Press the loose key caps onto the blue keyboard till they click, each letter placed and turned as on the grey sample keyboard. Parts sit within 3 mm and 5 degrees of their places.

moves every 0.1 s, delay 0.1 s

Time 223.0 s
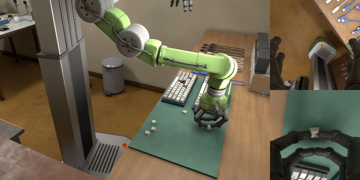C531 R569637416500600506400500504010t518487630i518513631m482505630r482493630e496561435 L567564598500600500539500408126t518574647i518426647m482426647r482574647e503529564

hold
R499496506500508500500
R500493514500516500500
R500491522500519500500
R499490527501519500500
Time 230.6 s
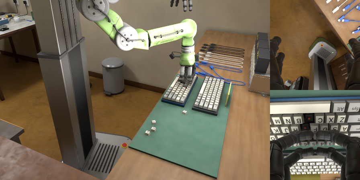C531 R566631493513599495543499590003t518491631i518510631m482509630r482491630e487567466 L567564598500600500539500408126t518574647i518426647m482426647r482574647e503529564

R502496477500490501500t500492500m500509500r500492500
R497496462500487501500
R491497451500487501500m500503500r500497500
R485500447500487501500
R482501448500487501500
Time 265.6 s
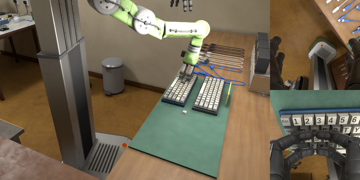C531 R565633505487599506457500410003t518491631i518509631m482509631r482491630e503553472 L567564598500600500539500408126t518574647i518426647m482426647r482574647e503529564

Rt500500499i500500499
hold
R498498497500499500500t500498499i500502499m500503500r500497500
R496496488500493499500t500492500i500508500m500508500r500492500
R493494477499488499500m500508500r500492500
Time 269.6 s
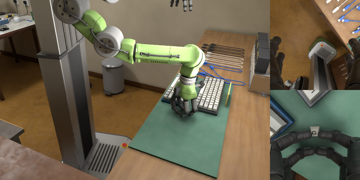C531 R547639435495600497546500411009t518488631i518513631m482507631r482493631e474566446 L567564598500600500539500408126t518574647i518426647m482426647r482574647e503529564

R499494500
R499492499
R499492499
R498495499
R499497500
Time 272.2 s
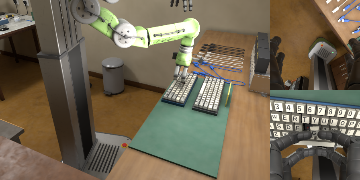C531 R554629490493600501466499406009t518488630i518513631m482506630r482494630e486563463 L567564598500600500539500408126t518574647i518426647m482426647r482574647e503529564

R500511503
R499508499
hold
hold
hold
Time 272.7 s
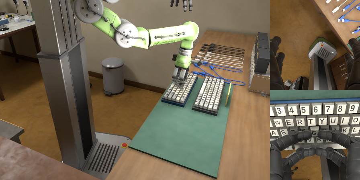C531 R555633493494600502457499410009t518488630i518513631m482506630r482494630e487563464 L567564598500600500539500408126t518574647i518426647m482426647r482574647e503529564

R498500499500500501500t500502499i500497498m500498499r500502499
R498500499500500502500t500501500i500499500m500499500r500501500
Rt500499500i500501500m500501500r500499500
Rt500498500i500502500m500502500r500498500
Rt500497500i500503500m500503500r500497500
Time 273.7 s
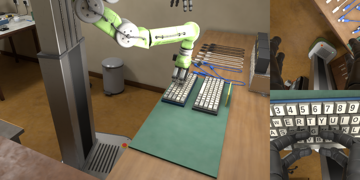C531 R554633493492600502457499410015t518485631i518515631m482515631r482486631e488563464 L567564598500600500539500408126t518574647i518426647m482426647r482574647e503529564

R499493500501500501500i500495500
R498493500502499503500t500501499i500498499m500498499r500501499
R498496499504499504500t500503498i500495497m500496497r500504497
R498499499503500503500t500499499i500499499m500499499r500501499
Rt500501500i500496499m500496499r500504499
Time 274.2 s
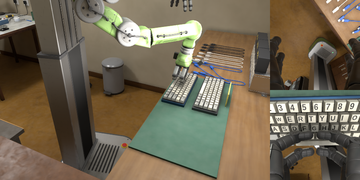C531 R554631494488599506458500409003t518491629i518510629m482509629r482491629e489562464 L567564598500600500539500408126t518574647i518426647m482426647r482574647e503529564

R498501499t500503499i500494498m500494498r500506498
R499501499t500504498i500493497m500493497r500507497
R499502499t500500501i500502502m500503502r500498502
R499501499m500503502r500497502
hold
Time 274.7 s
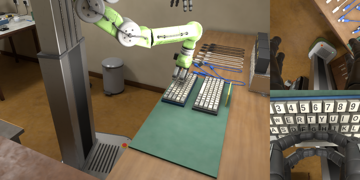C531 R554632493487599506457500410000t518492629i518507629m482507630r482493630e489562464 L567564598500600500539500408126t518574647i518426647m482426647r482574647e503529564

hold
hold
R500501500
R500507500
R499512499
R498510499
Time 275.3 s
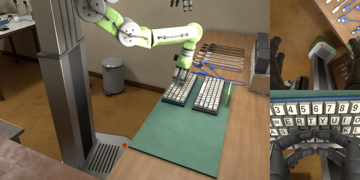C531 R554634494488599506457500410001t518492630i518509630m482509631r482491630e490562464 L567564598500600500539500408126t518574647i518426647m482426647r482574647e503529564

R497506498
R498497498t500498502
R498487497t500498503i500501503
R496477489500500499500
R491472479499500497500i500500501
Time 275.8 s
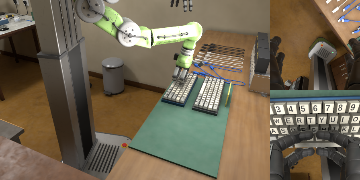C531 R554631493488599506457500410003t518490631i518510631m482509631r482491630e489562464 L567564598500600500539500408126t518574647i518426647m482426647r482574647e503529564

R486473467498500497500t500501499i500500499
R484477461498500497500
R487488466498500497500
R491498477498500498500
R496502488498499499500
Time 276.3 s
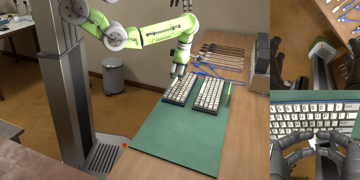C531 R548621477495600504457501410003t518491630i518510630m482509631r482491630e478564457 L567564598500600500539500408126t518574647i518426647m482426647r482574647e503529564

hold
hold
hold
R491493497t500497500i500503500m500503500r500497500
R482486495t500491500i500508500m500509500r500491500
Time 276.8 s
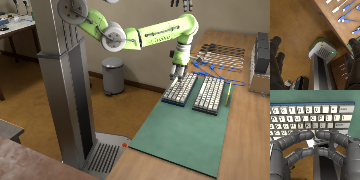C531 R548621475495600502458500409003t518491630i518510630m482509631r482491630e476564456 L567564598500600500539500408126t518574647i518426647m482426647r482574647e503529564

R473478493t500486501i500513500m500514500r500486500
R468473493t500483500i500517500m500518500r500482500
R466471492t500483502i500519503m500519503r500481503
R467473493t500488503
R474479494i500508503
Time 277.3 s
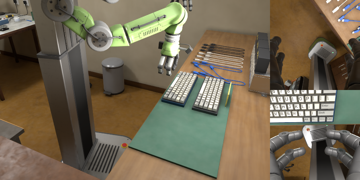C531 R534609472496600503458501409044t518470632i518529632m482529632r482471632e464563453 L567564598500600500539500408126t518574647i518426647m482426647r482574647e503529564

R483486496r500497501
R492494497
hold
R499500499
hold
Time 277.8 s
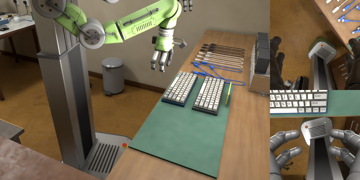C531 R528604471495600502458500409053t518466634i518534634m482534634r482466634e458560451 L567564598500600500539500408126t518574647i518426647m482426647r482574647e503529564

hold
hold
hold
hold
hold
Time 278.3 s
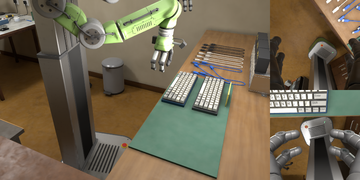C531 R528604471495600502458500409053t518466634i518534634m482534634r482466634e458560451 L567564598500600500539500408126t518574647i518426647m482426647r482574647e503529564

hold
hold
hold
hold
hold
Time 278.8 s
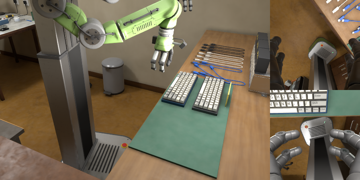C531 R528604471495600502458500409053t518466634i518534634m482534634r482466634e458560451 L567564598500600500539500408126t518574647i518426647m482426647r482574647e503529564

done
